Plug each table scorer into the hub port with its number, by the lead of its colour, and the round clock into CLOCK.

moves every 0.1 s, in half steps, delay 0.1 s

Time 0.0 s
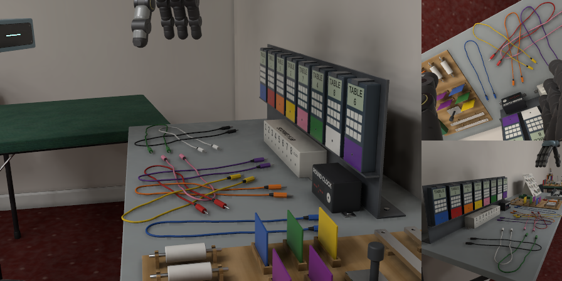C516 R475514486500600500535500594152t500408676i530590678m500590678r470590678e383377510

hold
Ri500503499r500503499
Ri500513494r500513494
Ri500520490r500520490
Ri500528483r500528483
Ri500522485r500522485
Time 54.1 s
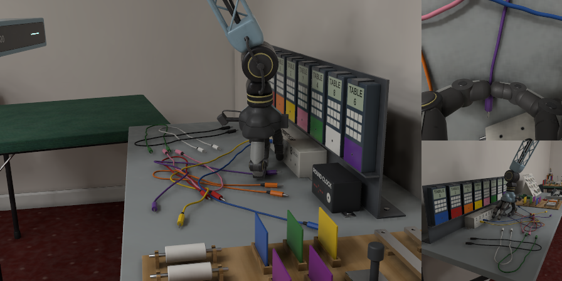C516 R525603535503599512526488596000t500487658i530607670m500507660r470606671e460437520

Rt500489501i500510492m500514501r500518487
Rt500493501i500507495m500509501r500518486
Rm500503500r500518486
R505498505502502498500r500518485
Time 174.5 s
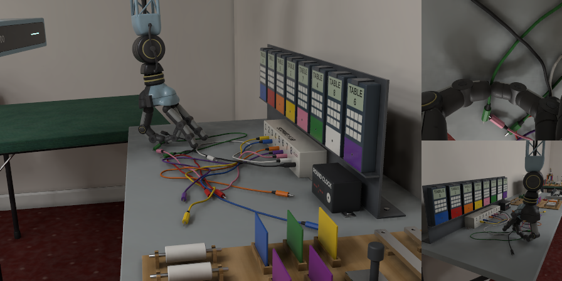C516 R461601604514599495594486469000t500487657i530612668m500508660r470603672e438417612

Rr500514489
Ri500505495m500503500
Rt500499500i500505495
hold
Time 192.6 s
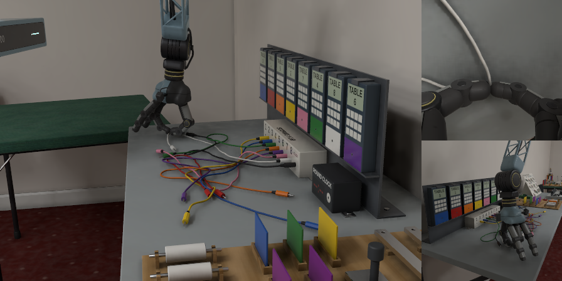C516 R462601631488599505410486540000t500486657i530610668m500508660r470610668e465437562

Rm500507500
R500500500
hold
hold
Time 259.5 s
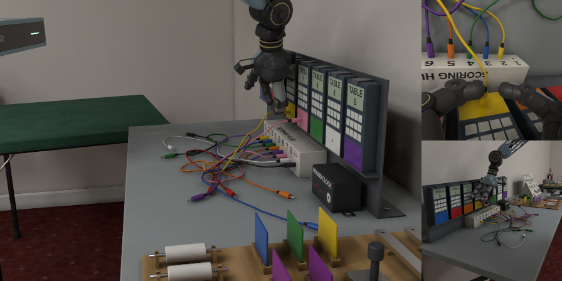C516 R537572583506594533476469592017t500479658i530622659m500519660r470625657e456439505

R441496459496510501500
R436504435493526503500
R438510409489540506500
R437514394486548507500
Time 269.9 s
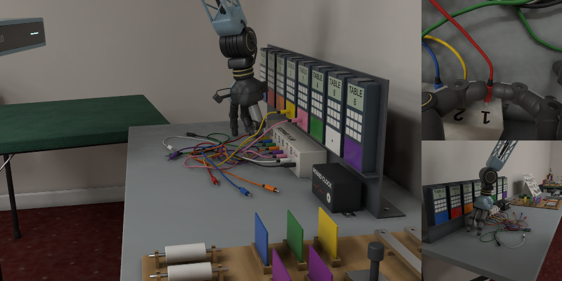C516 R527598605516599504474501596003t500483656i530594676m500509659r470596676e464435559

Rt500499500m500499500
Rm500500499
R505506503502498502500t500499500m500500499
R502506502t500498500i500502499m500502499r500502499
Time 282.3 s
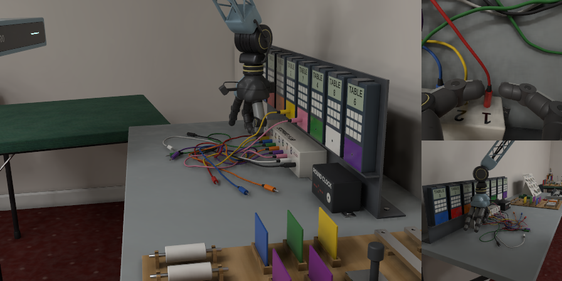C516 R525596605499600500477500597018t500478658i530622659m500519660r470625657e467442553

R484480497
R482484496i500501499
R488492498r500502498
R496496499
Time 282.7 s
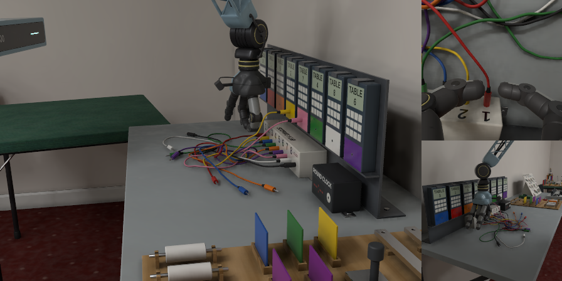C516 R522592604499600500477500597016t500479658i530624657m500519660r470623659e465438552

hold
hold
R490480498500504500500
R478456495500508500500
R465420491500518500500
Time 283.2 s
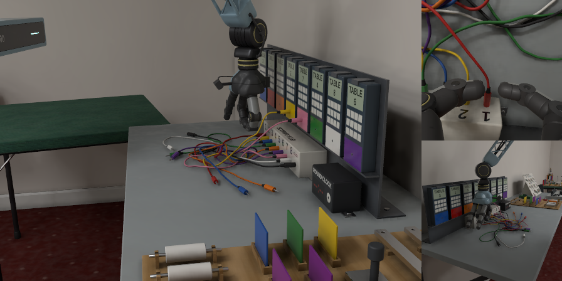C516 R522591604499600500478500598016t500479658i530625657m500519660r470623659e464436552

R454402478500528500500
R458414440502544500500
R466442401502558500500e452426445
R480474373504566501500e463450435
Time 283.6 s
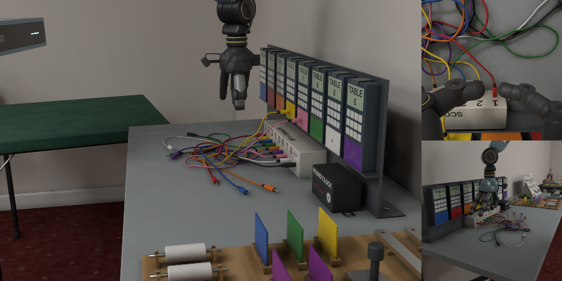C516 R514574598500600500498500600016t500479657i530625656m500519660r470623659e455417549

R488492366504566501500
R490500363502566500500
R492500363502566500500
R490500363502566500500
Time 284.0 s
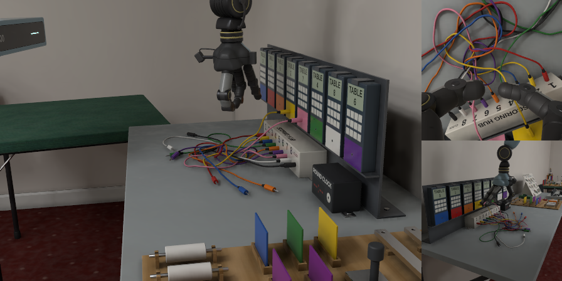C516 R510570571501600503544497590016t500479658i530625656m500519660r470623659e448408536

R490500363500566500500
R492502365500566498500
R493510372500566498500
R493536396500556498500
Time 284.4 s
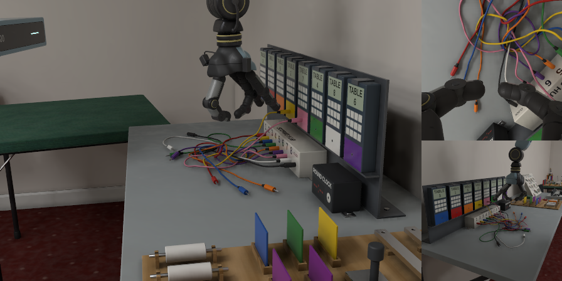C516 R509571543503600503581496559016t500479658i530625656m500519660r470623659e443405526

R497564430500540500500
R497586467500526500500
R499592487498516500500
R498580500498508500500
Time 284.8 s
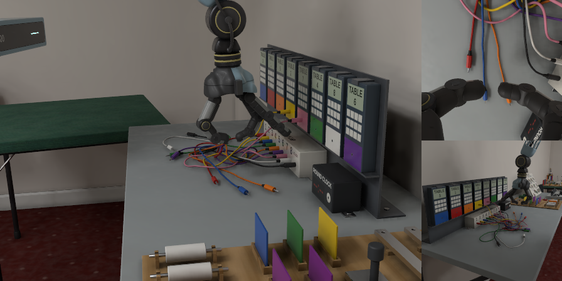C516 R508582527504600503595495530016t500479658i530625656m500518660r470623659e447412521

R501558504498504498500
R500530502
R500510500
R500500500500500500500
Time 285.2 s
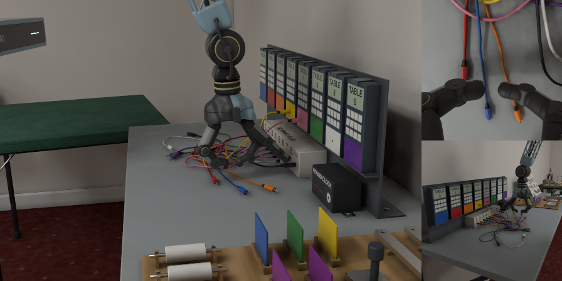C516 R507595527505600502597495525016t500479658i530625657m500518660r470623659e453421523

hold
hold
R503504484
R508508463
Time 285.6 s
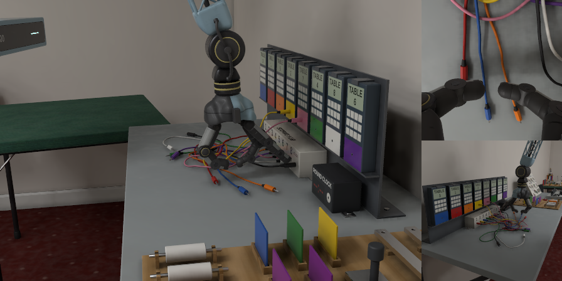C516 R507595526505600502597495525016t500479658i530625657m500518660r470623659e453421523

R511514439
R513518429
R512522445
R506528471t500501500m500499500r500502498
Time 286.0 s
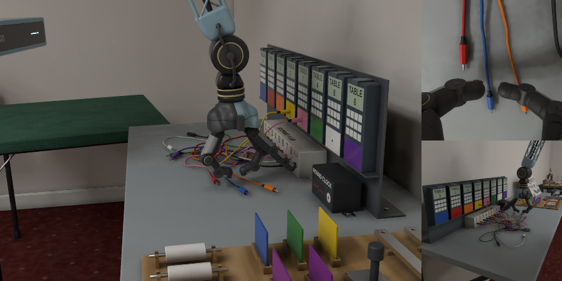C516 R510598516505600502597495525016t500479658i530625657m500518660r470623659e453425515

R502528490t500505500m500495500
R500526498
R500516500m500495500
Rt500503500m500495500
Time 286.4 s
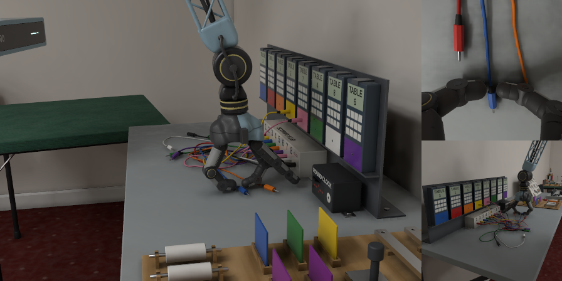C516 R510603512505600502597495525010t500482657i530625657m500515660r470622660e455431511

Rt500502501m500495500
Rt500502501m500495500
R500502500t500503501m500495500
R500498500t500501499i500499502m500495497r500502498
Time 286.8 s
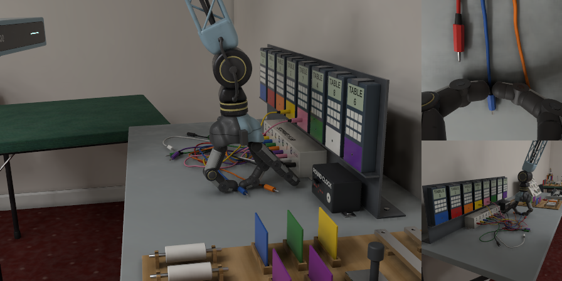C516 R510604512505600502597495525002t500485657i530625657m500510660r470622660e455431512

R500492500500500498500t500505498i500497503m500490494r500499500
R500484500501500496500t500503499i500495505m500493497r500499501
R500472502502500492500t500502499i500493506m500496498
R497464503502500490500t500502499m500496498r500501499
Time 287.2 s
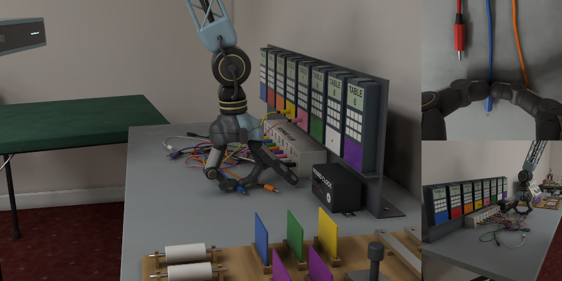C516 R510602512506600502597494525000t500486657i530622659m500507659r470618663e454429511

R497464503502500490500t500504498i500497502m500494497r500499500
R498470502502500492500i500496503r500497502
R500484502t500505498i500495504m500493496r500495504
Ri500493505m500492496r500492506
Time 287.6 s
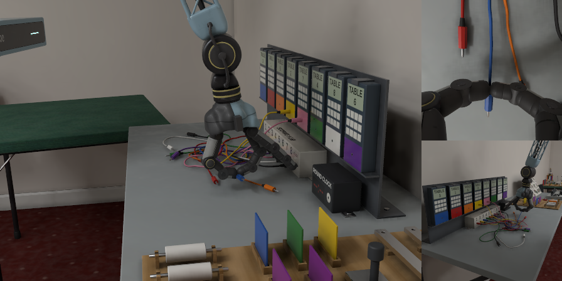C516 R510595512513599503596487525000t500486657i530617664m500507660r470618663e450423510

Rt500506497m500491495
hold
Rt500507497i500496502m500489494r500496502
Rt500507496i500495503m500488493r500496503
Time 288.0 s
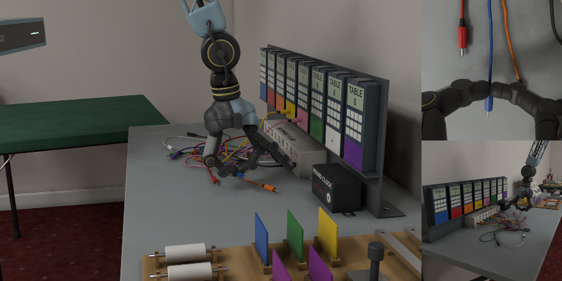C516 R510595513513599503596487525000t500486658i530609669m500507660r470609669e449422510

R500490500500498498500t500508496i500494503r500495503
R498472500500492498500i500493504m500487492r500494503
R498444508500484498500t500509495i500494503m500486491r500497502
R499416526502474498500i500494503m500485491r500496502
R500418557503466497500t500510494m500484490r500496502
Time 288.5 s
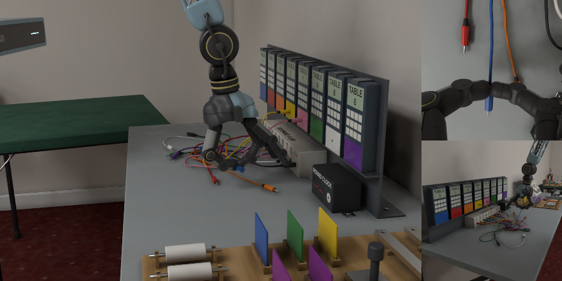C516 R510589513514599504594485531000t500486658i530601673m500507660r470603672e446418509

R499446592503464497500i500499500r500499500e479464514
R501478619503466497500t500511494i500502499m500483489r500500499e503484533
R501492629502468498500i500504498m500482488r500502499e515494544
R500494627502470498500t500512493i500504498r500502499
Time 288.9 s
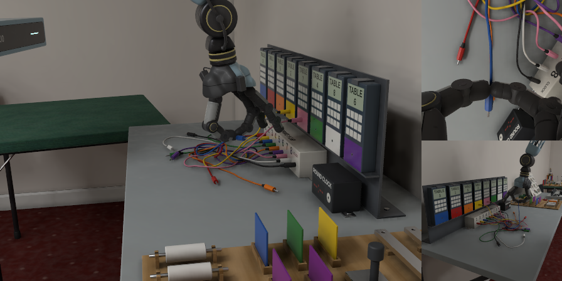C516 R510577530515598509584482552000t500487658i530599674m500507660r470601673e441409512

R500494627503470497500i500502499m500481487r500501500
R502496627505468497500t500510494i500497501m500484490r500496502
R500496627504468499500i500495503m500485491r500495502
R500496625504470499500i500495503m500483489r500495502
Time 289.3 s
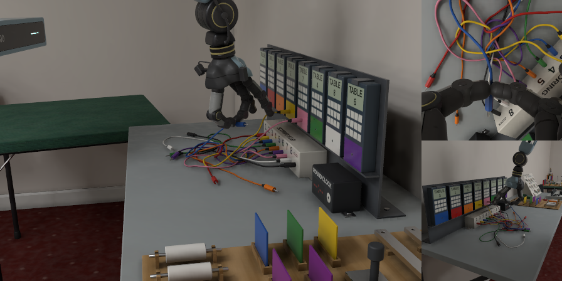C516 R510576557514598514569480569000t500487658i530601673m500507660r470602673e445409523

R500494627505470497500t500512493i500496502m500480487r500496502
R500494627505470497500t500510494i500496502m500485490r500496502
R500496625504470499500
R502496627504468499500
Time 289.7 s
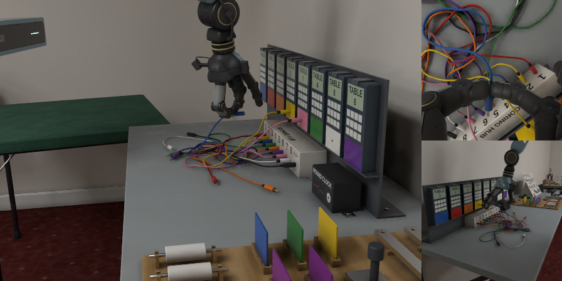C516 R510575583512597519552477582000t500487658i530595676m500507661r470596676e449411533

R500496627504468499500t500511494m500483489
R500494625505470497500
R500494625505470497500t500510494m500484490
R502494625504470499500
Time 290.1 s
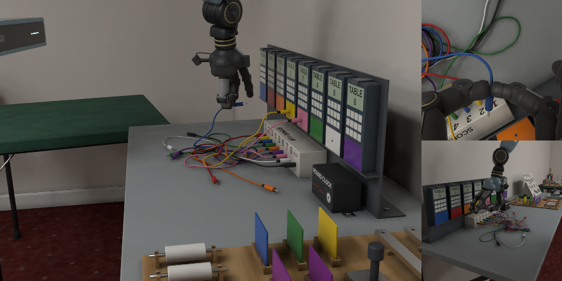C516 R510574610508597524532475591000t500487658i530594677m500507661r470594677e454416542

R502494627504470499500e527544538
R502496627506470499500e529550539
R502496625506468499500e527552545
R514498615504468499500t500511494i500501499m500483489e530562543
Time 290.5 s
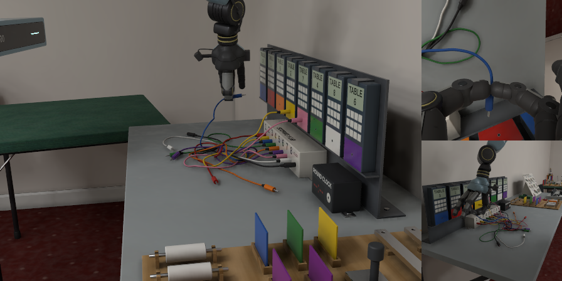C516 R510573637502596528511472595000t500487658i530594677m500507661r470594677e460425552

R534506599504470499500e533580536
R549512568504474501500t500513492m500480486r500501500e530580525
R550514535504482501500t500514491m500477484e524568513
R536508514504490499500t500516489m500474481
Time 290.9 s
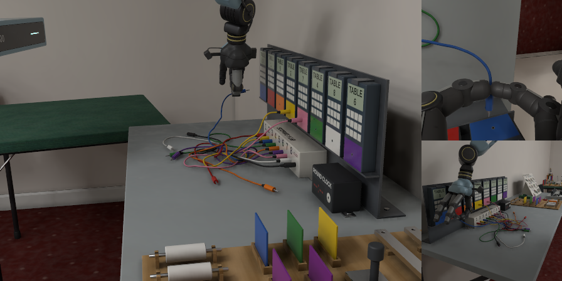C516 R516574657495595530490470595000t500487658i530595676m500507661r470594677e466440560

R516504503t500518487m500472478
Rt500518488i500499501m500472479r500499500
Rt500515490i500496502m500477483r500497501
Rt500511493i500494503m500482488r500496502
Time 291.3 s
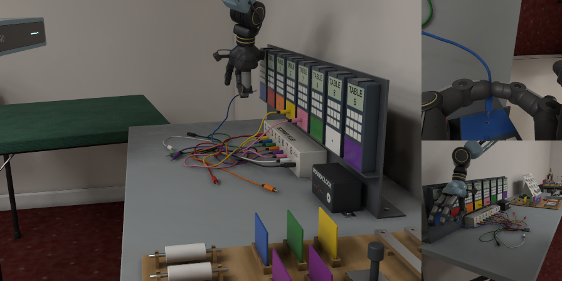C516 R521575659494595531486468594000t500487658i530595676m500507661r470595677e468445560

R504500499t500510494i500497501m500484490r500497501
R514502501i500501500r500499500
R520502502i500503499r500501499
R520504502
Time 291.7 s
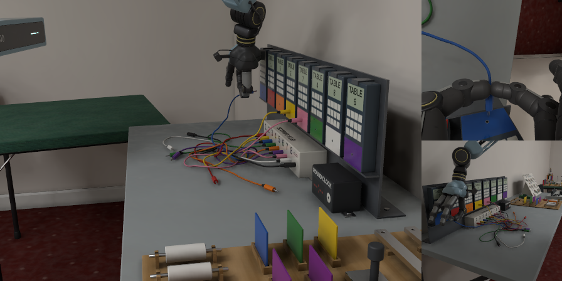C516 R522575659495595531486468594000t500487659i530591678m500507661r470591678e468446560

R518502502i500501499r500503499
R512506502
R510508502
R510508502
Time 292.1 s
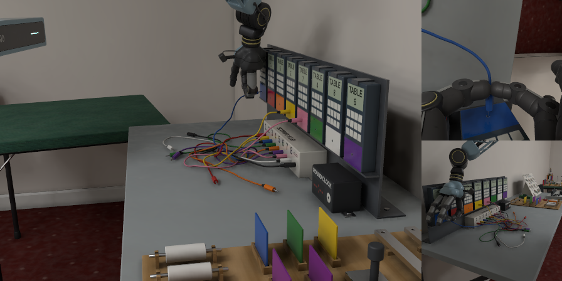C516 R526576660494595531486468594000t500487659i530593677m500507661r470594677e469449561

R510504502
R508502502t500511493i500501500m500482488
R508500502t500513492m500479486
R508494500498498498500t500515490m500477483
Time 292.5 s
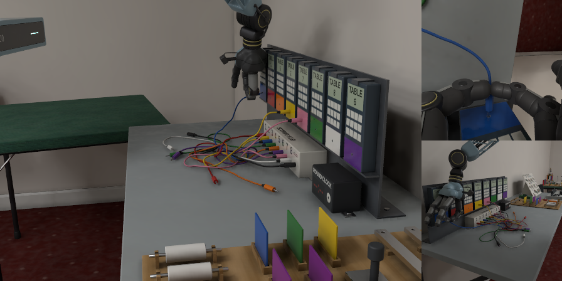C516 R527578660496595532486468594000t500487659i530594677m500507661r470595676e469450562

R509490498499498496500t500517489m500474481
R511488498499498496500t500518487m500472478
R511488498499500494500t500520485m500469475
R513484499502500492500
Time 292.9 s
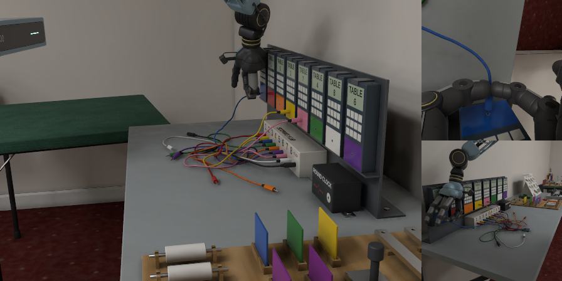C516 R527577660498595531485469594000t500487659i530594677m500507661r470594676e468448562

R513484499502500492500
R509488496t500521485
hold
hold
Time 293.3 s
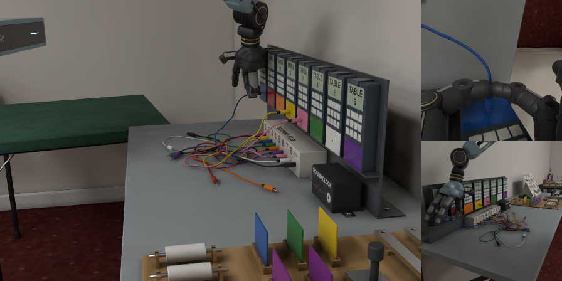C516 R528576660501595531483469594000t500487659i530594677m500507662r470594676e468446562

hold
Rm500468473
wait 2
R513490499502496492500
R518488500503492486500
R524486501503492486500
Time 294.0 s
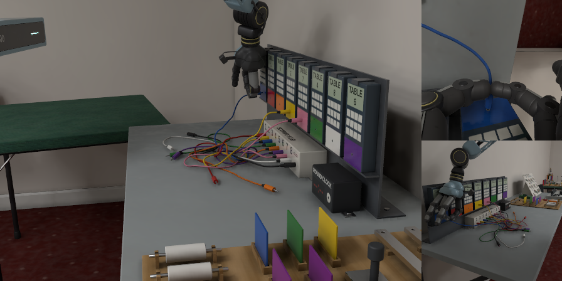C516 R528576660501595531482469593000t500487660i530594677m500507662r470594676e468446562

R528486502502496488500
R524490501502498492500
R522488501
R522488501
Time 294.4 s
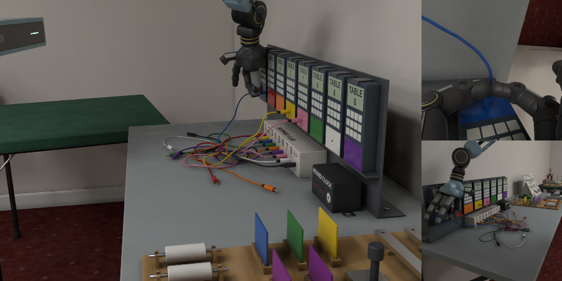C516 R530575660505594533476469592000t500487660i530594677m500507662r470594676e467445562

hold
hold
R512492501
R504496499
R500496498
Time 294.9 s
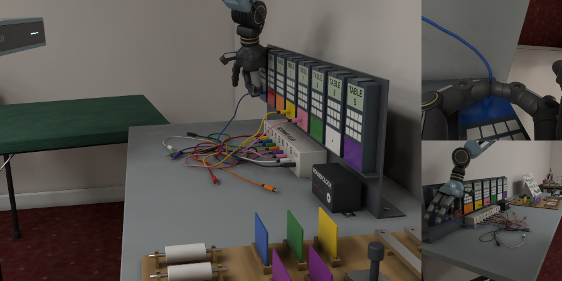C516 R530575660506594533476470592000t500487660i530594677m500507662r470594676e467444562

R498496498m500468474
Rt500515488i500508496m500477482r500508496
R500494498t500503495i500517491m500496493r500519490
Rt500493499i500528482m500510498r500523486
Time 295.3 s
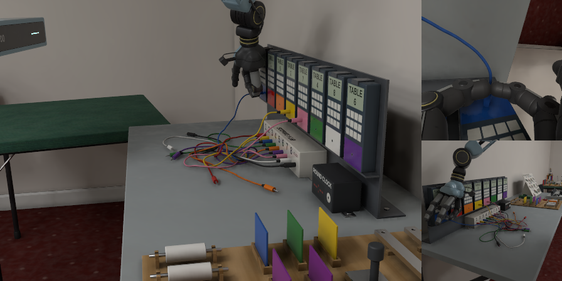C516 R530575660506594533476469592000t500487660i530596676m500507662r470596676e467443561

R500492500t500492499m500512499r500520486
R498492500t500492499i500512490m500513501r500512490
R496492499t500496499i500505495m500506501r500509492
R492488498t500499499r500507493
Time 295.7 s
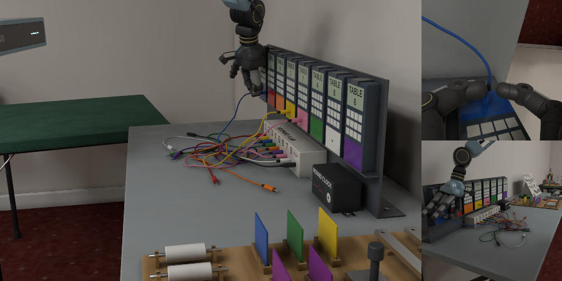C516 R529574660507594533476469592014t500480659i530622660m500517660r470618663e467442562

R486480497m500499500r500505496
R482480496r500503497
R482484496r500505496
R488492498r500502498
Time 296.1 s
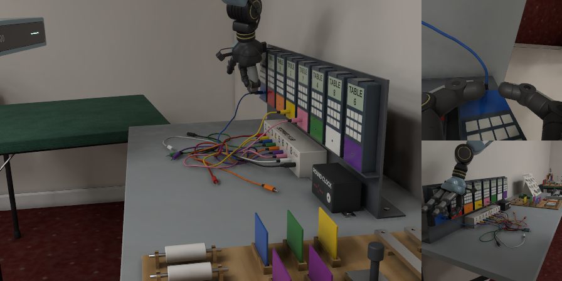C516 R527571659507594533476470592016t500479658i530624657m500519660r470623659e465439561

hold
hold
hold
R480498498500502500500t500498500m500502500
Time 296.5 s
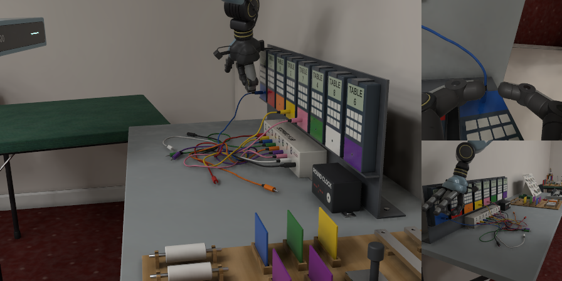C516 R526570659507594533476470592016t500479658i530624657m500519660r470624657e465437560

R454498494498506500500
R418498491498512500500
R391498483498518502500
R383500463495524503500
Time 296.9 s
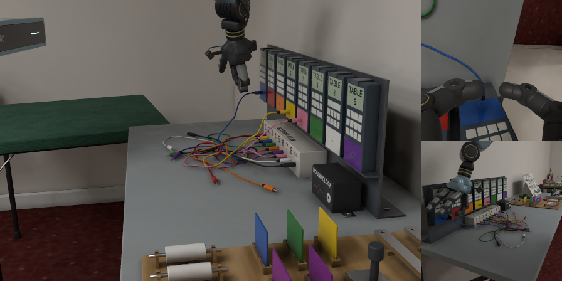C516 R517570658509594532480470593019t500477658i530624657m500520660r470624657e461429563

R396500441493530503500
R439500411493536505500
R481500386493542505500
R511500370492542507500
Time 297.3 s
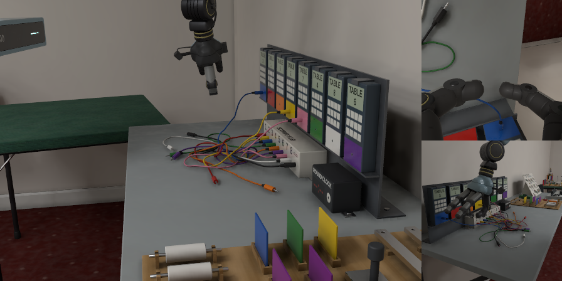C516 R497570647514595527501473596020t500477658i530624657m500520660r470624657e449410572

R517500371492542507500
R519500371492542507500
R519502371494542507500
R521500372494542507500
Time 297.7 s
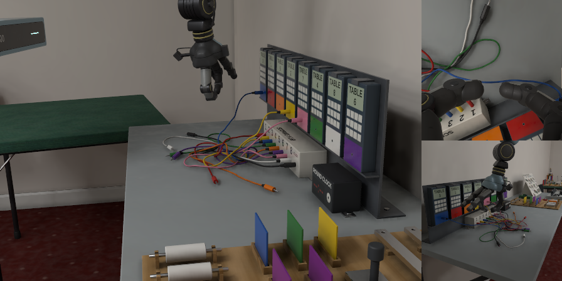C516 R499570619517597518532478592020t500477658i530624657m500520660r470624657e444403567

R519502371494542507500
R519500373494540507500e496494450
R519500373496540507500e498496444
R521500372497542505500e500498443
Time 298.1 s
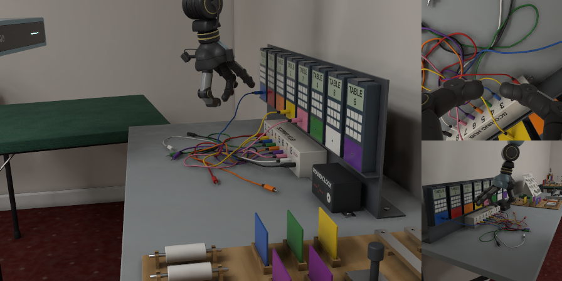C516 R503570593516598510559482579020t500477658i530624657m500520660r470624657e444401557

R519500371497542505500e500502443
R519500373498542508500e500504443
R519500371498542508500e498508440
R521500372498542508500e499510438
